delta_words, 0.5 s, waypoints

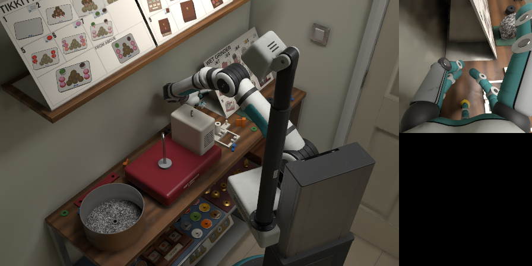R 7 1335 1687, 49 63 60, 11 65 -76, 83, tips 0 -17 147, 108 -35 132, 10 13 147, -68 94 130, -15 -5 147. Base. Camera 2286, 0 68 74, 100 0 0

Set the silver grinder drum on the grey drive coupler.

R right 28 down 1 away 23 tipaway 1 tipright 1 open 2i501500500m500500500r501504498l500500500 B500500500
